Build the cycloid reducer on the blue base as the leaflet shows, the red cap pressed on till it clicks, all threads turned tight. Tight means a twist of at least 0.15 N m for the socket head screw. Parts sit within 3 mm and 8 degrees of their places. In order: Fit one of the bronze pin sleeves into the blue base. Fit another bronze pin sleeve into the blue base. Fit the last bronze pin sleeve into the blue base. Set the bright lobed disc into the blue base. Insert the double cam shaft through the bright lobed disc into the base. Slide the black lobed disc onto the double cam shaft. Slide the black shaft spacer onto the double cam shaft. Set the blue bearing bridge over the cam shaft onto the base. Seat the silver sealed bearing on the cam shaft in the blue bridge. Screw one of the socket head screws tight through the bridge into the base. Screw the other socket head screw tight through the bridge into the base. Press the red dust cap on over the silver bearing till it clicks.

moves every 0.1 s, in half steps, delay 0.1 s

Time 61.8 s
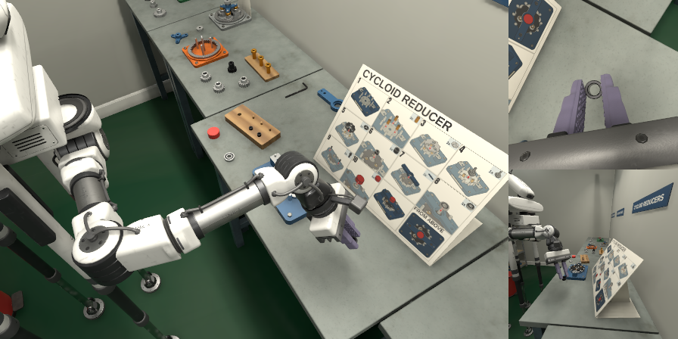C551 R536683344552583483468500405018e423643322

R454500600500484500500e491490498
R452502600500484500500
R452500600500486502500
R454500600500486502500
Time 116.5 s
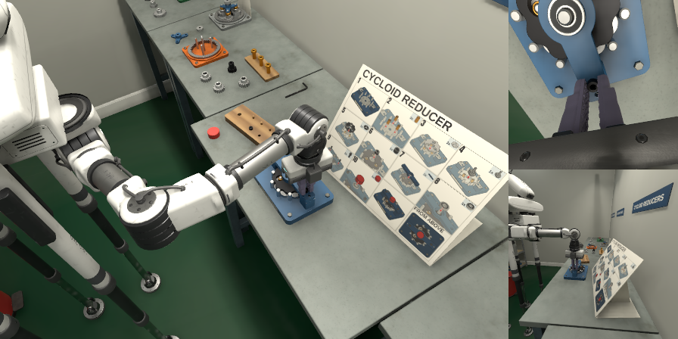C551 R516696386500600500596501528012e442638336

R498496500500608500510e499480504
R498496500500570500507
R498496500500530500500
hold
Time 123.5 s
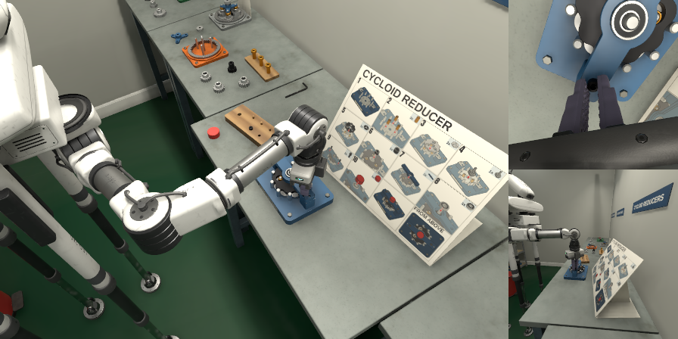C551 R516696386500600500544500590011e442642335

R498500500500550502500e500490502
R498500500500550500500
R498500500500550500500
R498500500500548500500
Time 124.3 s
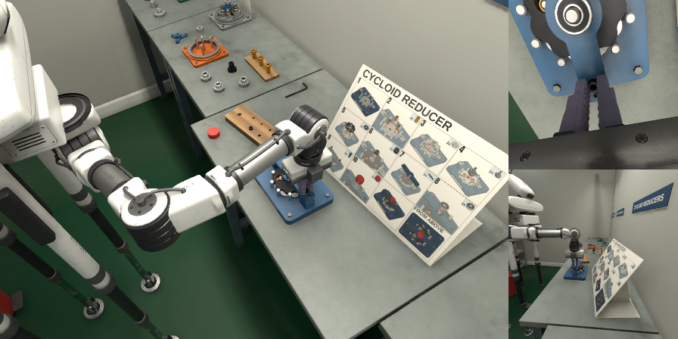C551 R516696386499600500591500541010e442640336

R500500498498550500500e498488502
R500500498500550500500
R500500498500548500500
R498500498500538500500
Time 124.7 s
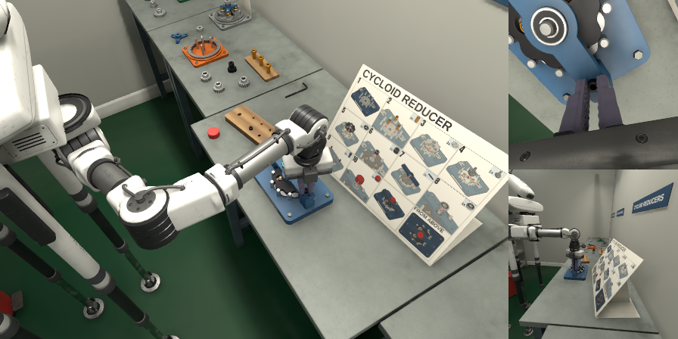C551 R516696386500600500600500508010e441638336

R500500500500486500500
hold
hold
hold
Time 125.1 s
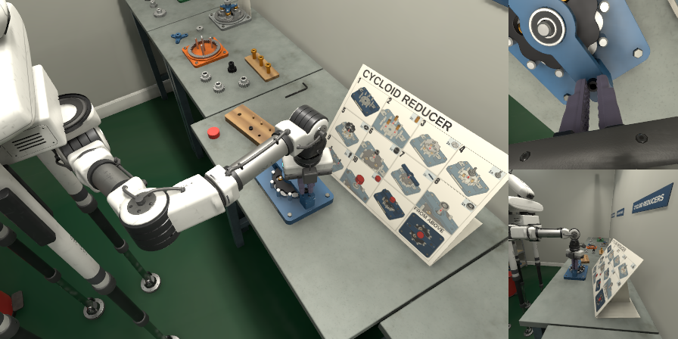C551 R516696386500600500600500509010e441639336

hold
R500500500500498500510
R500500500500498500507
hold
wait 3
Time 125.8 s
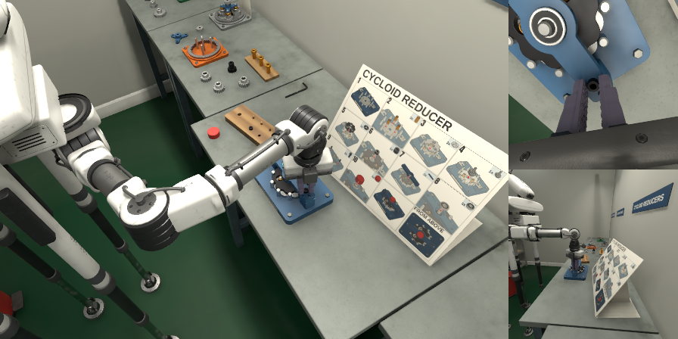C551 R516696386500600500599500510020e441639336

R498492502
R497472505500496500500e499480504
R489460523500488500500e499476506
R471462557500474500500e507476513
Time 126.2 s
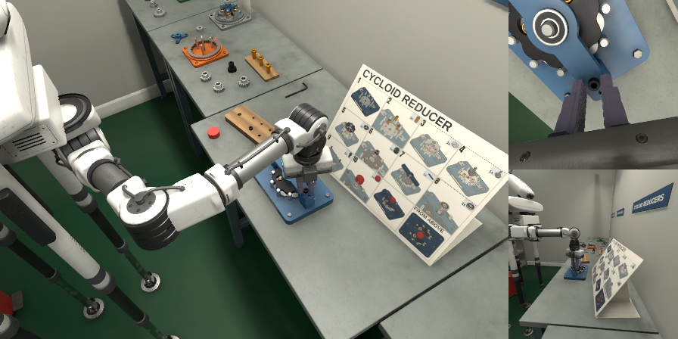C551 R516693386500600500599500511017e441638336

R455474587500456500514e514486517
R449486603500440500500e522492524
R449494603500426500500e526502525
R449498603500414500500e531506530
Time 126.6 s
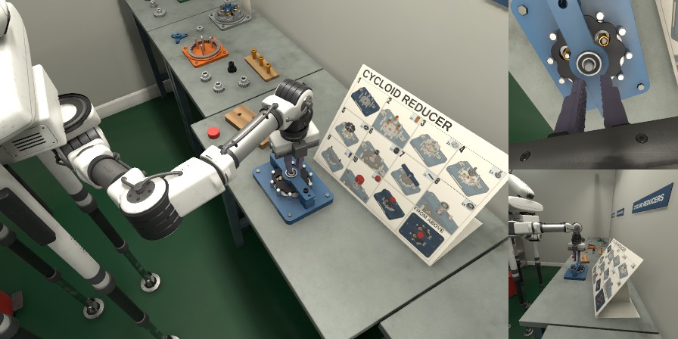C551 R508688401500600500592500538017e444634339

R451502596500406500500e534510534
R452502592500404500500e534514536
R454502592500404500500e537514541
R453502594500402500500e538514545
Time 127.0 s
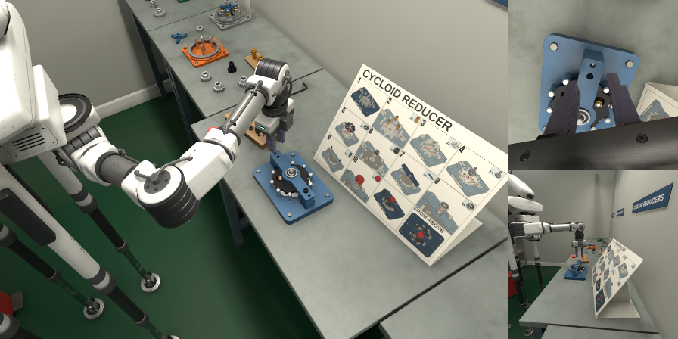C551 R498688421500600500552500586031e450636346

R451504596500404500500e540510553
R450510599500412500500e542514561
R450520599500424500500e543518566
R453536594500438500500e541526567
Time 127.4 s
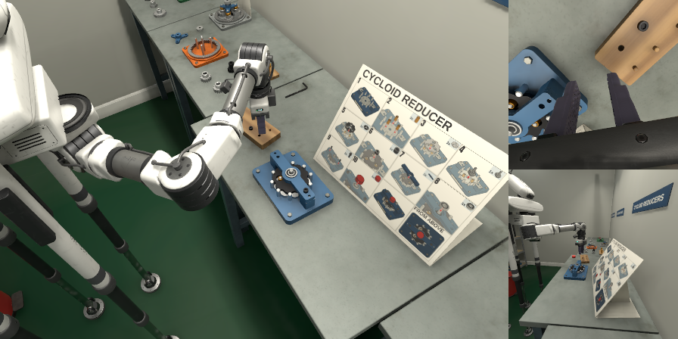C551 R488688441501600500488500599031e458638357

R461546576500454500500e533526556
R475550546500470502500e520526535
R490538521500482500500e509520512
R497520505502492500500e500508502
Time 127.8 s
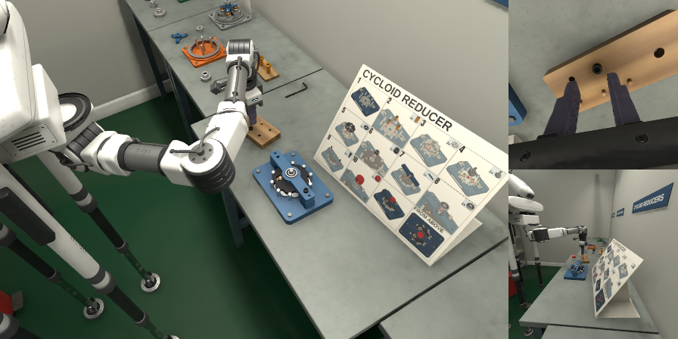C551 R480697456500600499454501589031e465643368

Re499504496
hold
hold
R500502500
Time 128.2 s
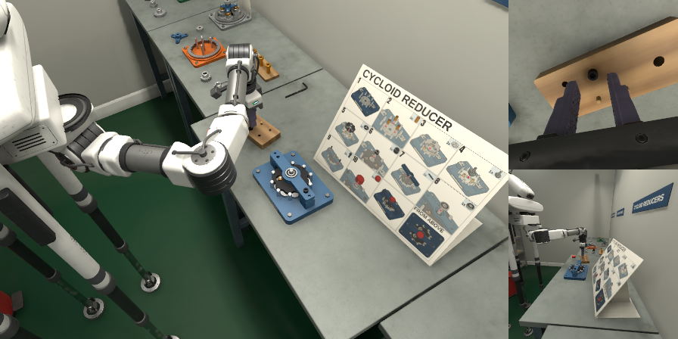C551 R480699457501600500451500587031e465645368

hold
R500502500
R502514500498502502500
R502530500
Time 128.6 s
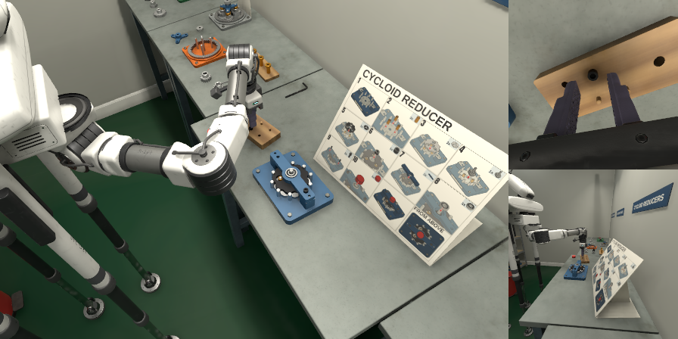C551 R480700457501600500451500587031e465645368

R502536500
R502530500
R500518500
hold
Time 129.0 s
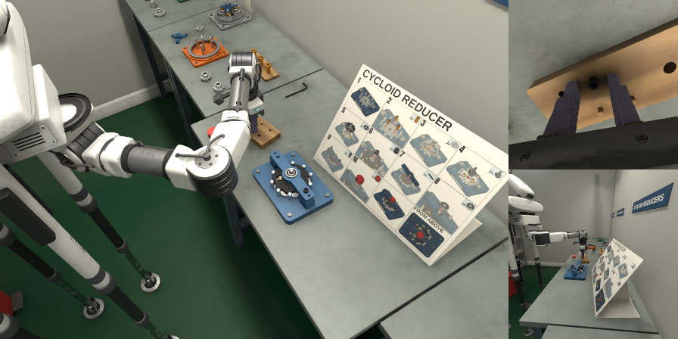C551 R480706457499600500452500588031e466648368

hold
R500500500500500500469
hold
hold
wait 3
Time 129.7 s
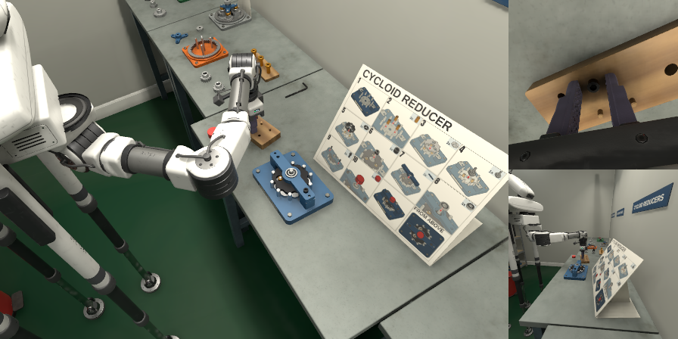C551 R480706457499600500452500588020e466649368

hold
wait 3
R500486500
R500474500e498480500
R500464500
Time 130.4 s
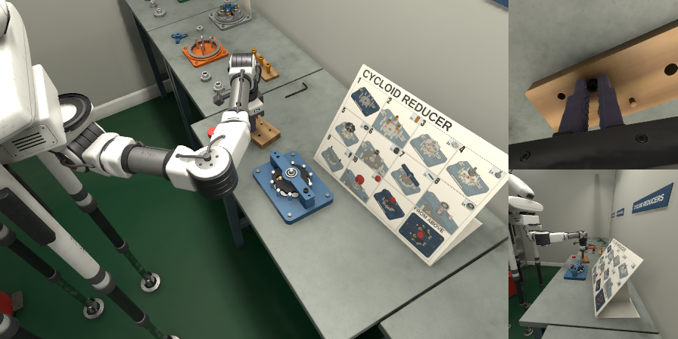C551 R480706457499600500452500588012e466648368

R502460498500492500500
R505448493500470500500
R507436486500446500500
R511436475500426500500e491480486
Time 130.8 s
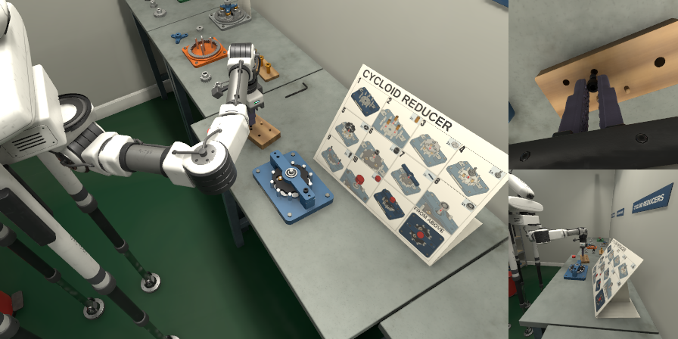C551 R481697456500600500445500583012e465644368

R517446466500414500500e489490480
R520462461500408500500e489500476
R520474459500408498500e486498472
R520484461500408498500e482480471
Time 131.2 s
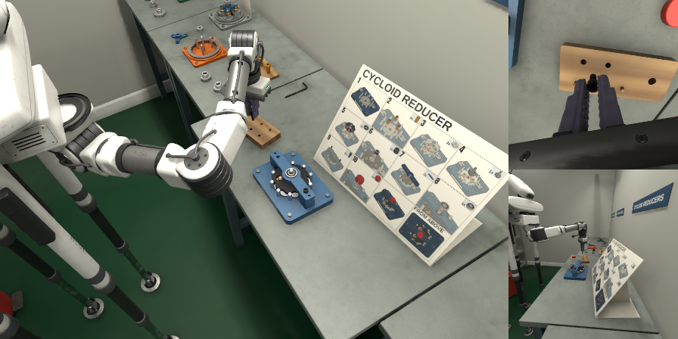C551 R484686450500600500409500540012e463642364

R518488461500408498500e482482471
R519492463498408500500e486500474
R517496464498408500500e489510476
R519498463500408500500e485494477
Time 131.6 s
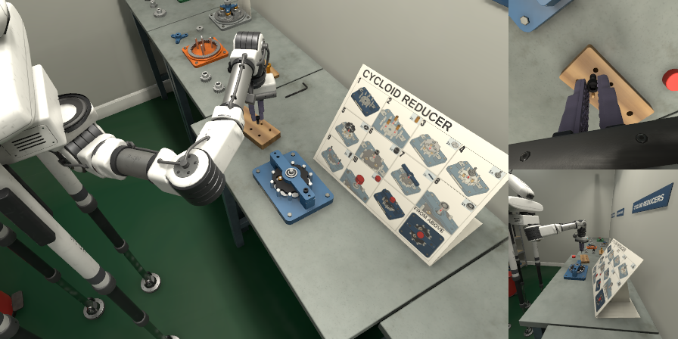C551 R487683442500600500403500477012e460640358

R519498463500408498500e482494471
R518500461500408498500e484506473
R520502459500408500500e486516474
R523502456500408500500e480494472
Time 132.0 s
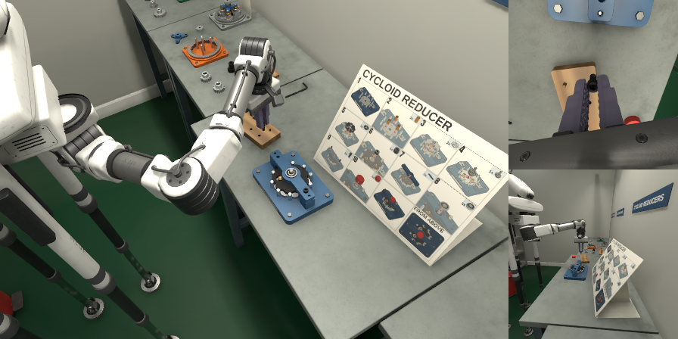C551 R491683435501600500436500423012e457641353

R524504452500408500500e477492470
R527508443500410498500e479510470
R530516438500416500500e481532467
R526524449500436500500e484526475
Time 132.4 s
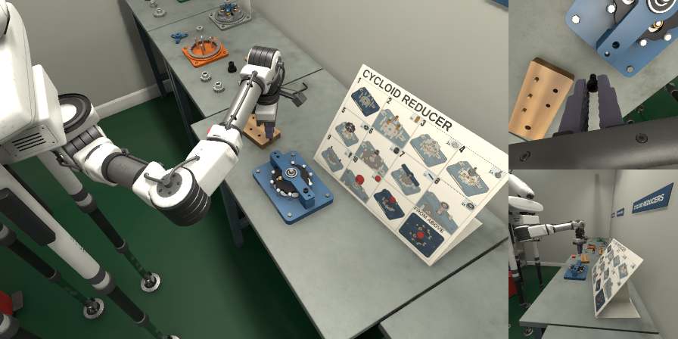C551 R496684425500600501494501400012e453641347

R516526468498456500500e490522484
R507518484498476498500
hold
hold
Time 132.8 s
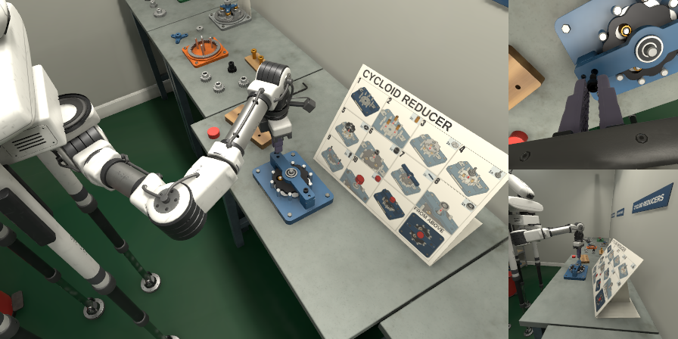C551 R500688417500600500528500404012e451646344

hold
R500502500
R500506500
R502512500
R502512500
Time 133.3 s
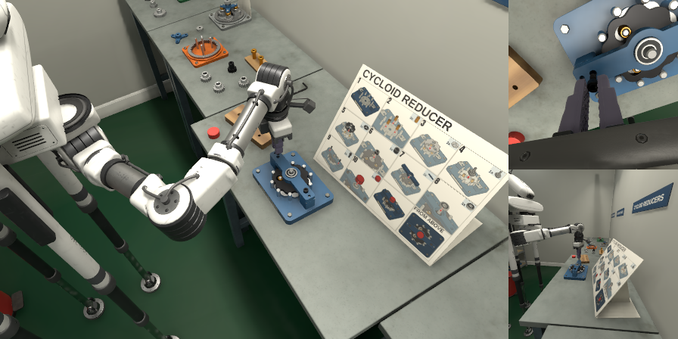C551 R500689417500600500529500404012e450647343

R500512500
R500512500
R500512500
R500512500
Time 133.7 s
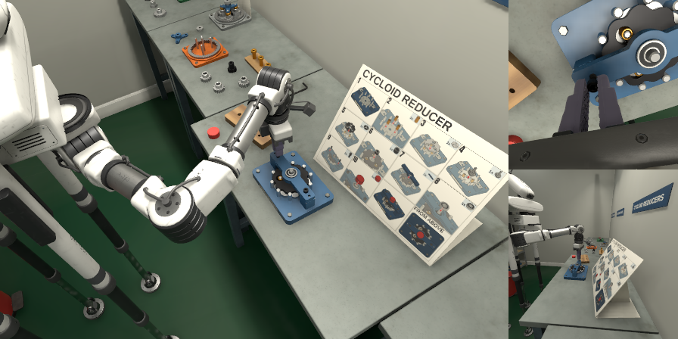C551 R500692417500600500529500404012e450648343

R500512500
R500512500
R500512500
R500508500
